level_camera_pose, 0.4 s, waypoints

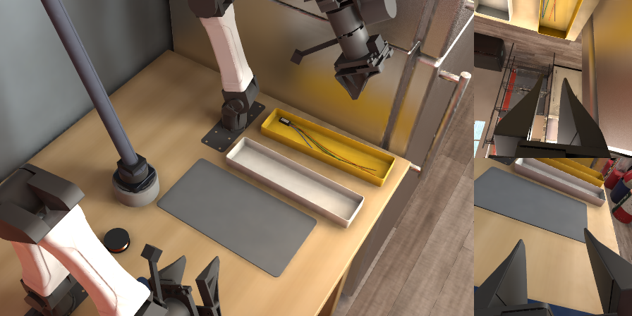R -59 864 499, 50 34 80, 82 -49 -30, 75. L 261 758 848, 48 84 -26, 50 -2 87, 25. Camera 967, 1 75 66, 100 -1 0
R485716375550534580582451470075 L565689462548584474550498587025

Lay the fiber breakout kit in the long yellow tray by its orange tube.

done
